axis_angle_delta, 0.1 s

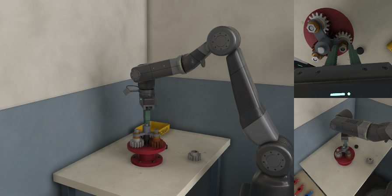R 584 -111 957, 0 0 -100, 53 -85 0, 26. Base. Camera 103 1085 1347, 36 -91 -21, -93 -37 -1

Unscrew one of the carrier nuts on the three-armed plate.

position: 0.1 0.1 -0.1; rotation: 0.20 0.88 -0.43 0.1; gripper: 0.0
